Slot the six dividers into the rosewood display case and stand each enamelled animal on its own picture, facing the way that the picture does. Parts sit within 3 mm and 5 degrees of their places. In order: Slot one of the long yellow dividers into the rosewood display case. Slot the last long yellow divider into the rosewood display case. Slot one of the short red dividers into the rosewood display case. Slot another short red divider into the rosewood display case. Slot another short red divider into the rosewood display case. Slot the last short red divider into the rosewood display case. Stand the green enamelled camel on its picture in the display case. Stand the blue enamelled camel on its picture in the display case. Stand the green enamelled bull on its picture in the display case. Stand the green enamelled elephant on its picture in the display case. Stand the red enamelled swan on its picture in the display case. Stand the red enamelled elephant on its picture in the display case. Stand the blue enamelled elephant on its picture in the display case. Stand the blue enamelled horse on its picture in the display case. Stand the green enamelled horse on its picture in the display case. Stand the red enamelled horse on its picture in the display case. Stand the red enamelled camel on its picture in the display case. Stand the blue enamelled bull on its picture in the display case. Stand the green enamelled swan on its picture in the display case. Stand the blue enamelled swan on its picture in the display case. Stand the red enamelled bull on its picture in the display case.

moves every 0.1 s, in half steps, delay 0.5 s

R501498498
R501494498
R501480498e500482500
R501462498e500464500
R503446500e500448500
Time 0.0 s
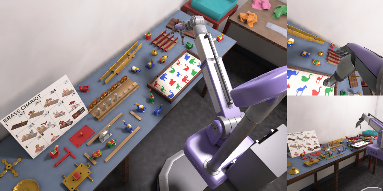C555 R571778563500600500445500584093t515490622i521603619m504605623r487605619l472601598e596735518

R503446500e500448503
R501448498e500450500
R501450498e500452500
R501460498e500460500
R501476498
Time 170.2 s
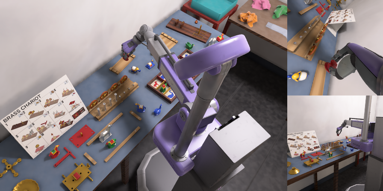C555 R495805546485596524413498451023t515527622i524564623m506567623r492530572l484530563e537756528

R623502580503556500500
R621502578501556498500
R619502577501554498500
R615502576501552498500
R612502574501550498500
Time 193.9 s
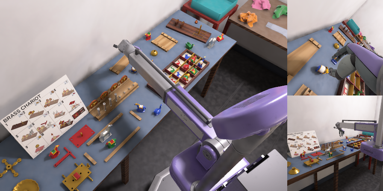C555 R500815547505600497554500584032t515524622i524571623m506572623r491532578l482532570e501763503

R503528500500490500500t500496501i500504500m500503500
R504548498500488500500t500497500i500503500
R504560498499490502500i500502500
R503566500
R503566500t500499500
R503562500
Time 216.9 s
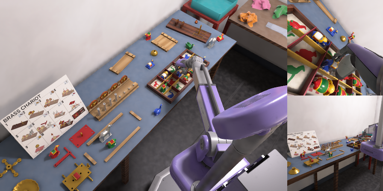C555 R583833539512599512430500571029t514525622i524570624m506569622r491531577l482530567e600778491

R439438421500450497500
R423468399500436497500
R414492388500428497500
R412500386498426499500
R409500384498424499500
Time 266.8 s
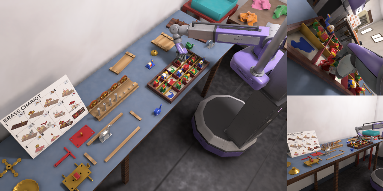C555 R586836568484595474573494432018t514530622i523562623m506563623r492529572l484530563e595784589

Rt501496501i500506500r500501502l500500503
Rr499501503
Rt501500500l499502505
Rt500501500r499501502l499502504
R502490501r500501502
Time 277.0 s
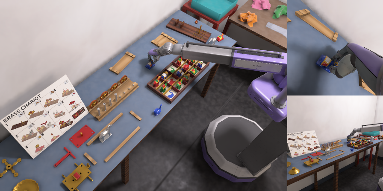C555 R534841565500600500426500567013t515532622i523562623m506559623r492530573l483531564e581786541

Rt501517494r500500496l500501498
Rr500500496
Rt502518494
Rr500500497
Rt502519493i498492498l501500503
hold
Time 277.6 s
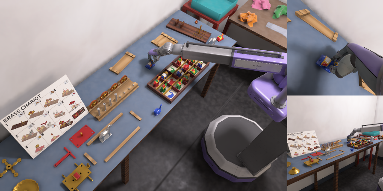C555 R534841565500600500426500567012t515532622i524561623m506558623r492528567l483530558e581786541

hold
Rl501500503
hold
hold
hold
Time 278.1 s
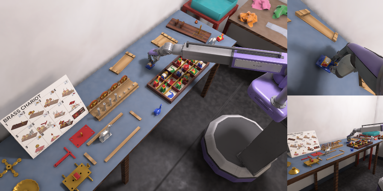C555 R534841565500600500426500567012t515532622i523560622m506558623r492528564l483531557e581786541

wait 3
R503482500
R503464500
R503442500
R502428501
R502410501
R506400502
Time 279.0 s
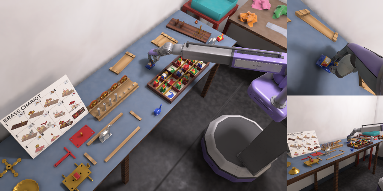C555 R534840565500600500426500567012t515532622i523560622m506558623r493528565l483531558e581785541

R531390508
R560390519502500501500
R598414532
R624446541502500501500
R639476547502502501500
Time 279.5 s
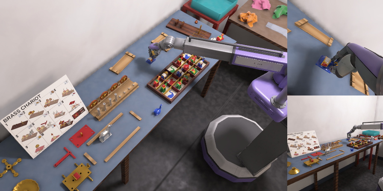C555 R534821566500600500426500567012t515532622i523560622m506558623r493528565l483531559e581769542

R640492545
R643498548502500501500
R643498548502500501500
R643498548503500500500
R636500545503500500500
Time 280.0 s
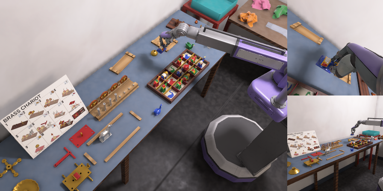C555 R558804574499600501426498568012t515532622i523560622m506558623r493528565l483531559e605754547

R616512538
R586524528500502500500
R547538517
R520546507
R504548501
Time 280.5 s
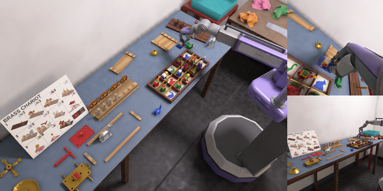C555 R594803586497600503426496567012t515532622i523560622m506558623r493528565l483531559e639754554

R503542500
R503528500
R503514500
hold
hold
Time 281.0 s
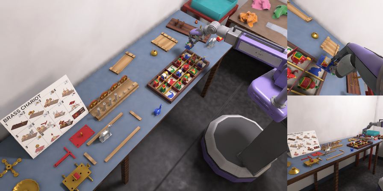C555 R605813590497600503427496568012t515532622i523560622m506558623r493528565l483531559e649762556

hold
R502510501499498502500
R502524501498498503500
R500548503498498503500
R502566501498498503500
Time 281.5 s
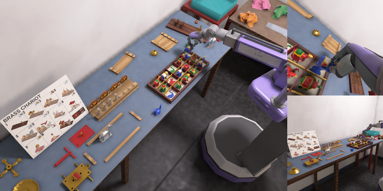C555 R605818590497600503427496568012t515532622i523560622m506558623r493528565l483531559e649766556

R502574501
R503568500499500502500
R503552500
R503534500
R501518498
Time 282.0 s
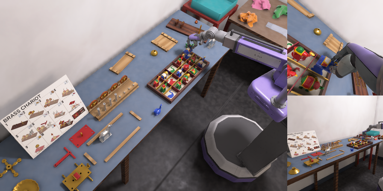C555 R605827590496600502426496567012t515532622i523560622m506558623r493528565l483531559e649774558

R501508498
hold
hold
Rt501510497i499496499m500495498r500500499l500500501
Rt501500500i500501500m500501500r500500499l500500499
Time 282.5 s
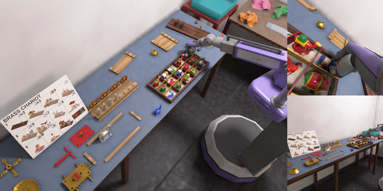C555 R605839590495600501426496567012t515532622i523560622m506558623r493528565l483531559e649783558

Rt500499500r500500499l501500500
Rr499500500l501500500
R503500500t500499500i500501500m500501500r500500501l500500501
R506500499r499500500
Rt500496500i500505500m500505500r500500501
Rt500495500i500508500m500508500r500500503l500501504
Rt500497500i500506500r499502509l500501505
Rt500497500i500502500l500500505
Rt500497500l501500506
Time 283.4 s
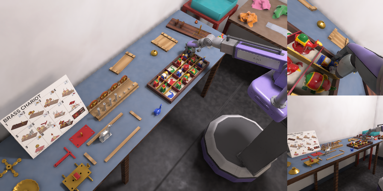C555 R605839590495600501426496567016t515529622i523562623m507560623r493528566l483531558e649784558

R503490500r500502504l500501507
R503478500t500496501r500501503
R503460500i501500500l500501502
R503444500t500501500l500501502
R503434500
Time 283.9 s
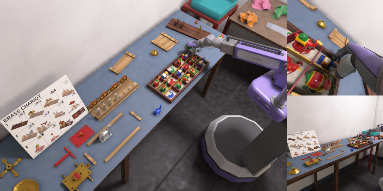C555 R605840590495600501426496567025t515528622i523569623m507568623r491530574l482531564e650784558

R501430498
R502420504500506500500
R502408511500516500500t500501500
R502414524497538500500
R505436541497568500500
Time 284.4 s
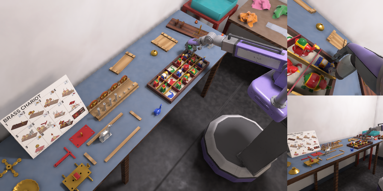C555 R605831589495600501426496567028t515525622i524568623m507568623r491531578l482532569e650776557

R506464554498588499500
R504482560498596499500
R504494560500596500500
R504498560499598502500
R505500558499596502500
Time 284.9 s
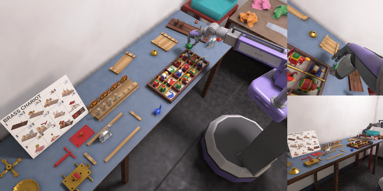C555 R605811593495600501439497579026t515527622i524568623m507568623r491531578l482532570e646760557

R506500556500592500500
R506504549500582500500
R504512542500570500500
R503526530500548500500
R502536514498526499500
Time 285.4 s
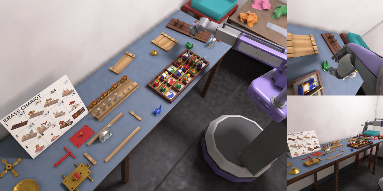C555 R606808607495600502517499598026t515527622i524568623m507568623r491531578l482532570e626757565

R503534502
R503520500
R503508500
hold
hold
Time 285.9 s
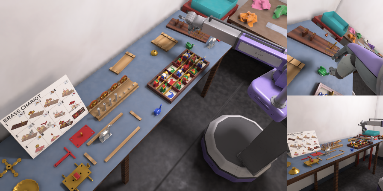C555 R607811618496600504569500572026t515527622i524568623m507568623r491531578l482532570e612761578

hold
R503508502t500497500i500503500m500503500
R505520504t500493500i500506500m500507500
R505530504502498501500i500506500
R505536504
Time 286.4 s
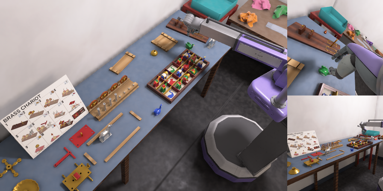C555 R607815618497600503570500571026t515527622i524568623m507568623r491531578l482532570e612764579

R503538502
R502540501
R503540500
R503538500
R503538500
R503538500
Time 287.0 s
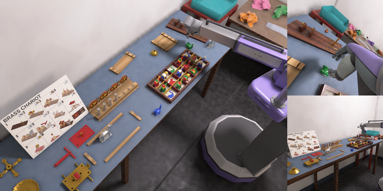C555 R607821618497600504570499572039t515521622i524574623m507575623r491531578l482532570e612769579

R503538500
R503534500
R503520500
R503510500
hold
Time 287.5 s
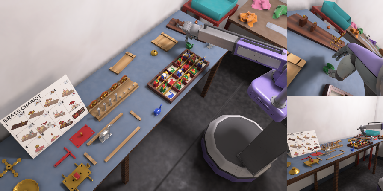C555 R607833619497600504570499572039t515520622i524575623m507575623r491531578l482532570e612780579

hold
hold
hold
hold
R501498498
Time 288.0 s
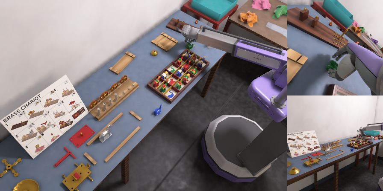C555 R607839619497600504570499572039t515520622i524575623m507575623r491531578l482532570e612785579

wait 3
R504500498t500504500i500493500m500496500
R504504498t500506500i500492500m500494500
Ri500492500
Rt500504500i500492499m500494500
Rt500499500i500492499m500497500
Rt500504499i499496499m500498499
Rt501514496i498495499m499495498r500499496l501499498
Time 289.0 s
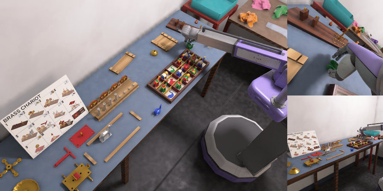C555 R607840618497600504570499572035t515522622i524571623m507573623r491531578l482532570e612785579

Rt503523493i498492498m499492497l501499496
Rt503523493i498490498m499491497r500499496l502499496
Ri499487497m500489496r500499496l502500496
Rr500499496l501500496
Ri498488497r500499496l501499496
